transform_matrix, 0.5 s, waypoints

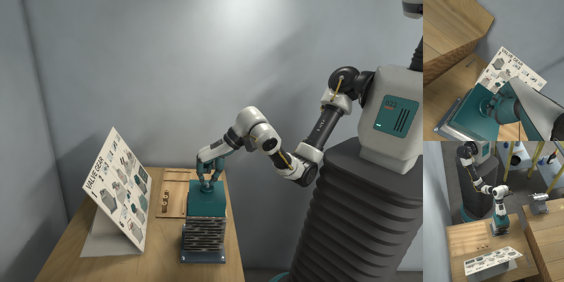R 508 -294 247, 4 0 -100, 81 -58 3, 0, tips 14 37 125, 16 57 125, 7 44 69, -10 42 62, -22 41 56. Base. Camera 942 199 698, -60 -68 -43, -77 63 8
matrix: 0.584 0.811 0.041 0.508 0.812 -0.584 -0.003 -0.294 0.022 0.035 -0.999 0.247; gripper: 0.000; thumb: 0.014 0.037 0.125; index: 0.016 0.057 0.125; middle: 0.007 0.044 0.069; ring: -0.010 0.042 0.062; little: -0.022 0.041 0.056
base: 0.000 0.000 0.000

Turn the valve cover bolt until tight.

matrix: 0.585 0.810 0.039 0.508 0.811 -0.585 -0.002 -0.293 0.021 0.033 -0.999 0.247; thumb: 0.006 0.037 0.125; index: 0.026 0.058 0.125; middle: 0.007 0.044 0.068; ring: -0.010 0.042 0.061; little: -0.022 0.041 0.055
